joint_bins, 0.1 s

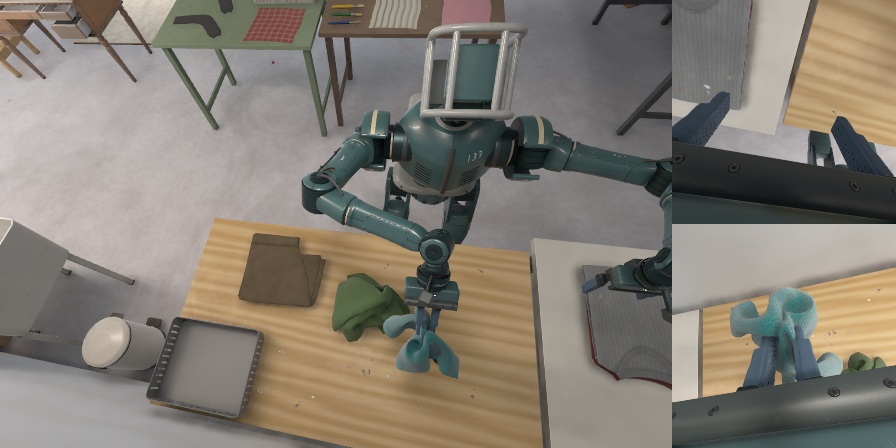R joints 116 20 -96 91 -107 79 -108, 581 -42 1218, 69 0 -72, 1 -100 1, 18. L joints 114 73 -94 98 100 -108 26, 415 412 1142, 0 0 -100, 0 -100 0, 110. Torso joints 438. Base. Camera 715 -135 2035, -41 -17 -90, -15 98 -11

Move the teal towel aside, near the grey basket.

127 134 127 129 126 126 125 26 128 128 128 128 128 128 128 255 128 128 128 128
